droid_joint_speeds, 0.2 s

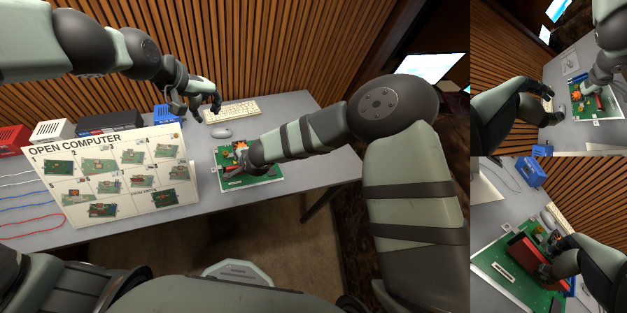R joints 121 -6 42 107 32 24 -2, 489 32 83, 6 2 -100, 94 34 6, 9, tips 12 26 104, 19 48 105, 5 48 105, -8 36 46. L joints 170 23 23 118 11 -23 -35, 462 120 343, 4 0 -100, -78 63 -4, 32, tips 13 -17 104, 20 -62 105, 5 -62 105, -8 -34 55. Torso joints 727. Base. Head 7 54. Camera 124 9 650, 58 7 -81, 12 -99 0

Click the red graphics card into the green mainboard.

[-0.09, -0.04, -0.04, -0.06, -0.01, 0.02, -0.01, 1.00, 0.000, 0.000, 0.000, 0.000, 0.000, 0.000, 0.000, 0.000, 0.000, 0.000, 0.000, 0.000, -0.02, 0.00, 0.00, -0.02, 0.00, -0.01, -0.01, 0.60, 0.000, 0.000, 0.000, 0.000, 0.000, 0.000, 0.000, 0.000, 0.000, 0.000, 0.000, 0.000, -0.001, 0.000, 0.000, 0.00, 0.00, 0.00]
